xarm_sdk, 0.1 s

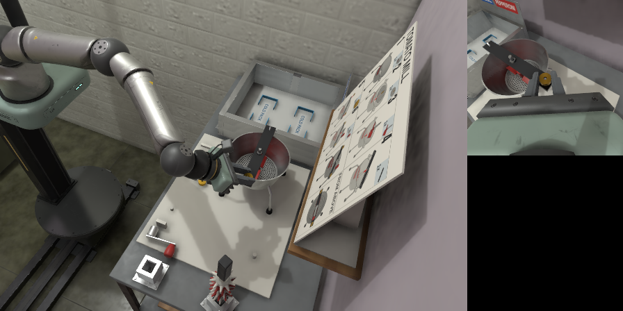R 853 -68 185, 63 52 -58, 64 -77 0, 23. Base. Camera 966 -589 918, -18 60 -78, 93 37 7
arm.set_servo_cartesian([853.4, -68.2, 184.8, -179.7, -54.8, 39.2])
arm.set_gripper_position(180)
base.move(0.0, 0.0, 0.0)

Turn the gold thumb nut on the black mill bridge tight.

arm.set_servo_cartesian([854.0, -66.7, 184.8, -179.7, -54.8, 35.7])
arm.set_gripper_position(134)
base.move(0.0, -0.1, 0.0)
